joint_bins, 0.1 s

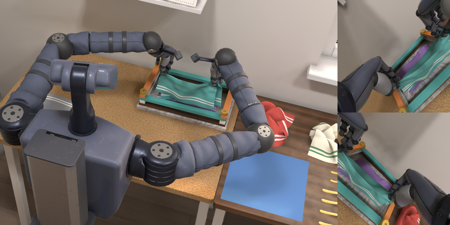R joints 87 54 -72 93 -108 71 -153, 629 -276 946, 3 0 -100, 98 20 3, 0, tips 15 30 123, 20 44 123, 3 43 123, -12 47 122, -27 49 109. L joints 100 5 -92 74 66 -71 60, 629 -89 943, 4 0 -100, -97 24 -4, 0, tips 16 -27 123, 20 -40 121, 5 -40 121, -12 -47 122, -28 -49 110. Torso joints 559. Base. Camera -839 -427 2144, 71 15 -69, 28 -96 8

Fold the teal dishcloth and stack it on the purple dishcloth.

129 130 129 131 129 129 129 0 128 128 128 128 128 128 128 128 128 128 128 128 128 128 128 130 129 129 131 129 126 130 0 128 128 128 128 128 128 128 128 128 128 128 128 128 128 128 128 128 128 128
